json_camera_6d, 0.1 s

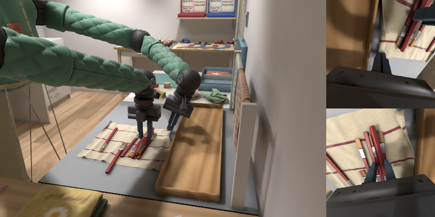R -66 101 971, 1 92 38, 96 9 -25, 22. L 31 72 1057, -32 85 42, -92 -38 7, 2. Base. Camera 494, -1 -93 -38
{"right": {"position": [-0.066, 0.101, 0.971], "rotation": [0.263, -0.371, 0.891, 0.965, 0.092, -0.247], "gripper": 0.022}, "left": {"position": [0.031, 0.072, 1.057], "rotation": [-0.214, 0.366, -0.906, -0.923, -0.378, 0.066], "gripper": 0.002}, "base": [0.000, 0.000, 0.000]}

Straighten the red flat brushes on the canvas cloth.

{"right": {"position": [-0.066, 0.089, 0.967], "rotation": [0.263, -0.371, 0.891, 0.965, 0.092, -0.247], "gripper": 0.022}, "left": {"position": [0.031, 0.072, 1.057], "rotation": [-0.214, 0.367, -0.905, -0.924, -0.377, 0.066], "gripper": 0.005}, "base": [0.000, 0.000, 0.000]}
